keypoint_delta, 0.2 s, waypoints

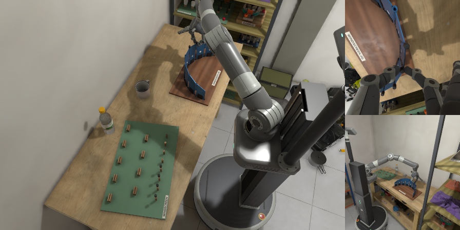R 153 1158 1326, -6 100 6, -73 -9 68, 8, tips 0 -18 176, 30 124 158, 0 14 178, -30 121 160. Base. Camera 1338, 0 83 55, 100 0 0

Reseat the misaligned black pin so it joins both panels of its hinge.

R500489499495500506507502495t500517492i500492506m500475487r500493506 B500500500
